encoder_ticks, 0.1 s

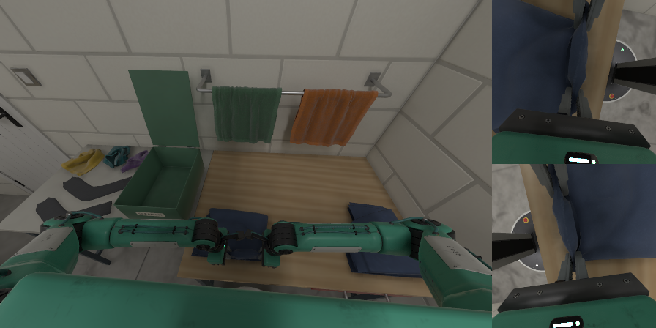R joints 48 35 -96 123 43 -70 3, 322 -40 846, 0 26 -97, 100 0 0, 7. L joints 40 43 -88 126 42 -71 -6, 316 89 844, 0 -26 -97, -100 1 0, 11. Torso joints 764. Base. Camera 134 6 1555, 68 5 -73, 7 -100 0
2591,2443,953,3450,2538,1248,2081,7,2502,2535,1042,3485,2531,1240,1981,11,764,0,0,2048

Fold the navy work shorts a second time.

2585,2448,949,3448,2531,1254,2079,4,2494,2531,1038,3481,2520,1243,1985,5,764,0,0,2048
